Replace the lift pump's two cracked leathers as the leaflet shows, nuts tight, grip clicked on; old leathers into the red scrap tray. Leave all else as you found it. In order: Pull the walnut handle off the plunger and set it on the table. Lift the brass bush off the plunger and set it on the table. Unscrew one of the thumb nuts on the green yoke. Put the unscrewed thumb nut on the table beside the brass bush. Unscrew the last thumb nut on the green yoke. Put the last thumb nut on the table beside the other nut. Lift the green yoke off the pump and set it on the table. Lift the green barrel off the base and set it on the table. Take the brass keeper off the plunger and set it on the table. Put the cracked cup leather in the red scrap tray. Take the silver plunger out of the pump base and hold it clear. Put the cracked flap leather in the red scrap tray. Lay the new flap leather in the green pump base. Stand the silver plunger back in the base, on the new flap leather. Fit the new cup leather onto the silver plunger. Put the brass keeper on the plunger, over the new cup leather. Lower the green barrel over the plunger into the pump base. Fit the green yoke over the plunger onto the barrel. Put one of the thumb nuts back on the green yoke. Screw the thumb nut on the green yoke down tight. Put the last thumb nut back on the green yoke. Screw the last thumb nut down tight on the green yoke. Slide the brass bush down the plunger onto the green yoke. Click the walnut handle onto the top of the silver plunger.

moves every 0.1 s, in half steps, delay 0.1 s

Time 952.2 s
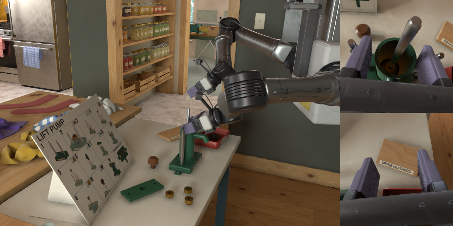C519 R527602609427562529537500593057e574537667 L520616540417546533537500593066e551556454

L553472478500500500508
L539478469498496498500
L520488459497492493500
L502500447495484485500e518476471
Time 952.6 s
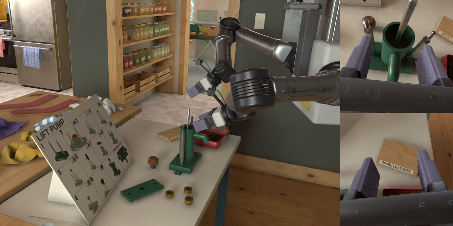C519 R527602609427562529537500593057e574537667 L529611534417547531535500593068e553554448

L490506443492478478500
L484512444493474474500
L481518448493472472500
L477520449495472471500
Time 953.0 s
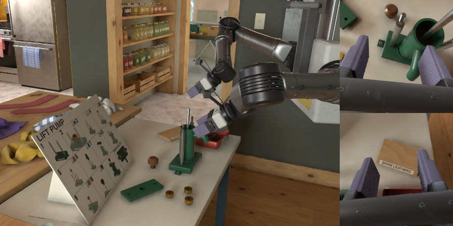C519 R527602609427562529537500593057e574536667 L527612523422561516520500598074e557549442

L474522452497472471500
L472524456499472471500
L471528460500472469500
L471530462500472469500
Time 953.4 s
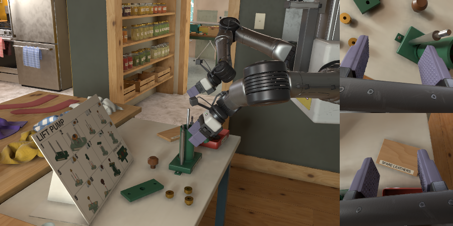C519 R527602609427562529537500593057e574536667 L522617513435576500500499600074e559547439

L470530466501472472500
L469532470503472472500
L468534474505472472500
L468534478507472473500
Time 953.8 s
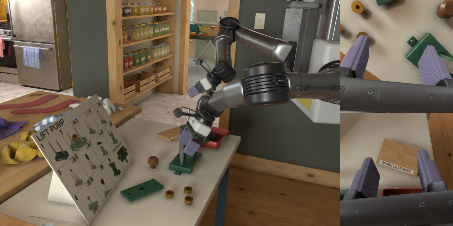C519 R527602609427562529537500593057e574536667 L515624506454588490479500598074e559548440

L467536480509472473500
L468540484510472471500
L468540488511472474500
L469540492513472474500
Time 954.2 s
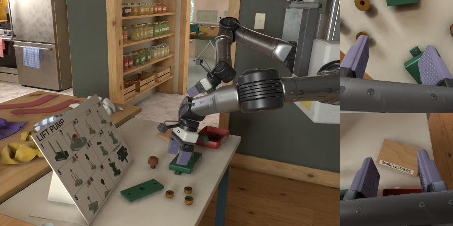C519 R527602609427562529537500593057e574536667 L509632502475596489460500591074e557552442

L471542492513472476500
L474544497514474478500
L476546499514476480500e488538522
L482548501511482486500e490536520
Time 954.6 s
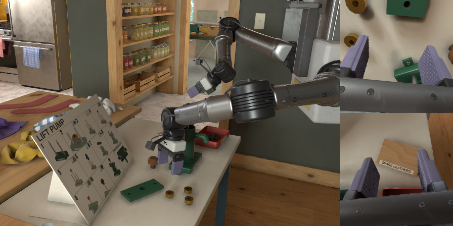C519 R527602609427562529537500593057e574536667 L503641501494600496442500582074e554560446

L487544502506488491500e495530515
L494526501e496518511
L498510500e497506506
hold
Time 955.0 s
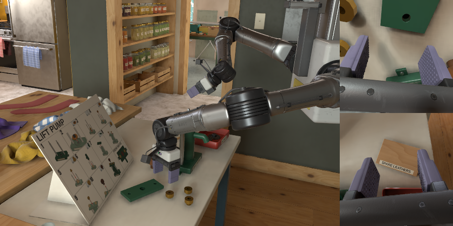C519 R527602609427562529537500593057e574536667 L500648502500600499436500577074e553566450

L500500500502500500500
hold
L500500500500500500500
L498500498
L488498490
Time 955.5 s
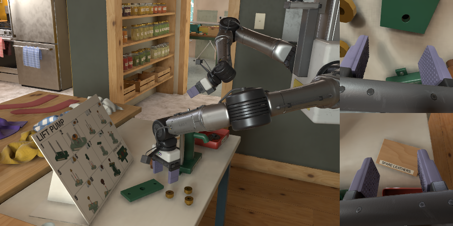C519 R527602609427562529537500593057e574536667 L500648502500600500436500577074e553566449

L476498477
L462498464500502500500
L453500458
L458500466
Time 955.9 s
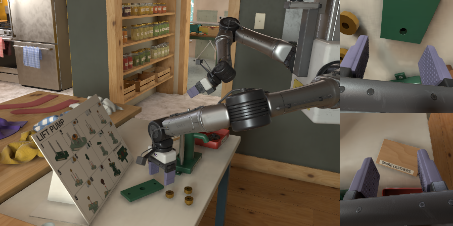C519 R527602609427562529537500593057e574536667 L496648497500600500437500578074e553567450

L470502476
L484502489
L495500495
hold
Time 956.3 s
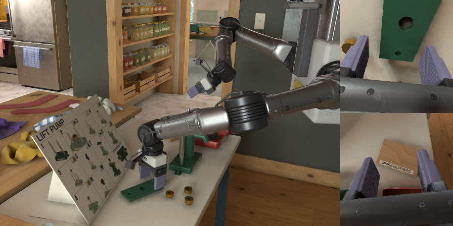C519 R527602609427562529537500593057e574536667 L489648492500600500437500578074e552569451

hold
L497514506
L494530509
L496534509e492516521
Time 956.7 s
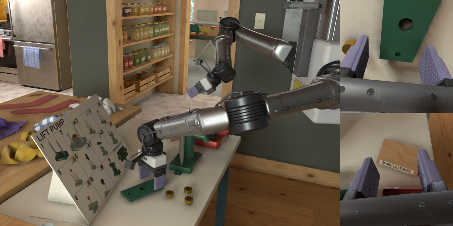C519 R527602609427562529537500593057e574536667 L489649492500600500437500578074e552570452

L499528504
L500514500
hold
hold
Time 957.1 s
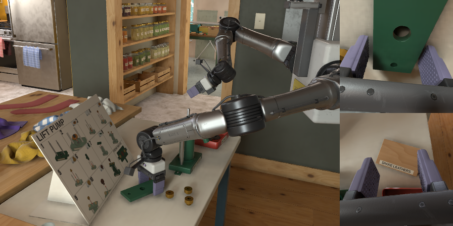C519 R527602609427562529537500593057e574536667 L488655493500600500437500578074e551573454

L500500500500500500460
L500500500500500500460
L500500500500500500460
L500500500500500500460
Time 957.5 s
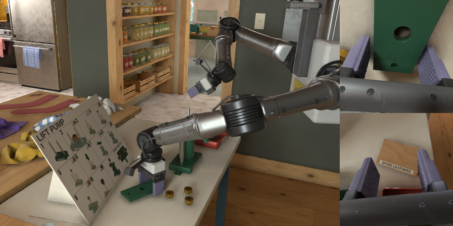C519 R527602609427562529537500593057e574536667 L488655493500600500437500578066e551573454

L500500500500500500460
L500500500500500500490
L500500500500500500490
L500500500500500500490
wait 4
L500480500
L502456502500498500500
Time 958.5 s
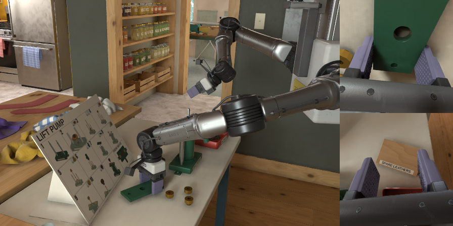C519 R527602609427562529537500593057e574536667 L488654493500600500437500578060e551573454

L506426509500494500500
L517408517500492500500
Re500502500 L527402530500488502500e506434479
L533402539500484500500e507434485
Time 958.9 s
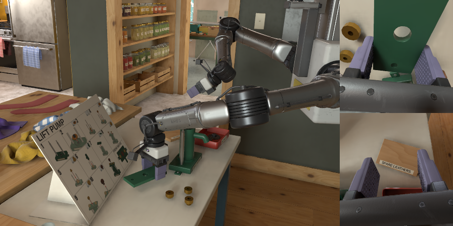C519 R527602609427562529537500593057e574536667 L491639496500600500434500575060e552566450

L536406546500482500500e506442491
L537408550500480500500e504442499
L540410556500480500500
L541416561500482500500
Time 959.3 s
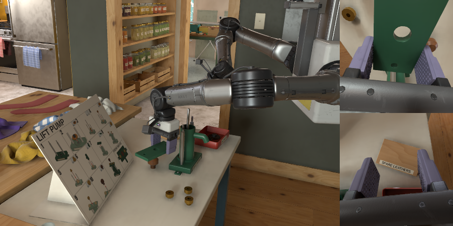C519 R527602609427562529537500593057e574536667 L499620505500600500424499565060e553553448

L543420565500482500500
L544422567500482500500
L543428571500482500500e494452533
L544434578500482500500e492452543
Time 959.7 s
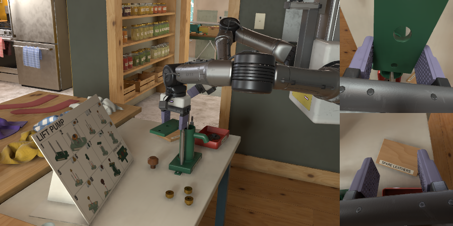C519 R527602609427562529537500593057e574537667 L508604518499600500416499554060e553543451

L543440584500482500500e490456551
L545448586500482498500e490464555
L544460588500484500500e488468561
L539478585500486500500e488478563
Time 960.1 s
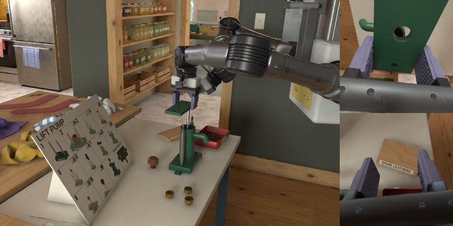C519 R527602609427562529537500593057e574537667 L518593536500600500410500543060e552534461

L530498567500490500500
L518518542
L506538520
L501552506
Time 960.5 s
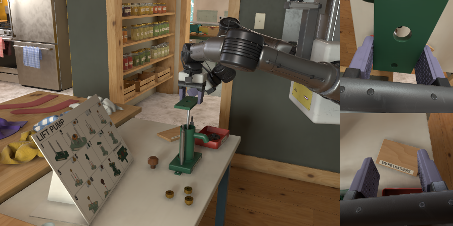C519 R527602609427562529537500593057e574537667 L523594548500600500407500537060e549532471

L500554500
L500548498e493520505
L500538498e495514505
L500528500e497508506
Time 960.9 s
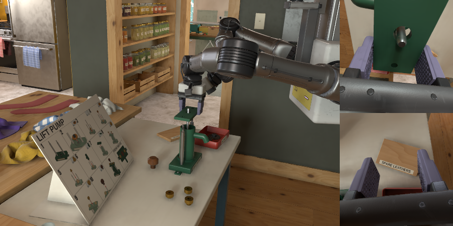C519 R527602609427562529537500593057e574537667 L523605548500600500407500537060e547538472

L500514500e497508504
Le500500502
L498498500
hold
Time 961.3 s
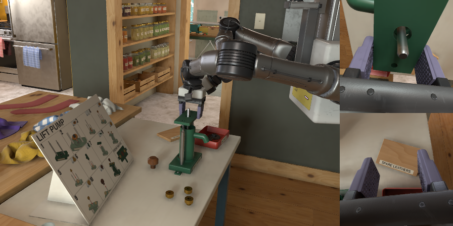C519 R527602609427562529537500593057e574536667 L523608548500600500407500537060e547540473

L500500500
L500506500
L500516500
L498524500
L500528500
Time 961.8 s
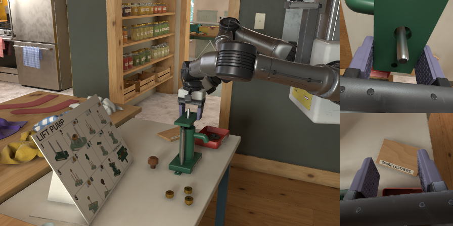C519 R527602609427562529537500593057e574537667 L523610548500600500407500537060e547541473

L500528500
L500524500
hold
L498502498
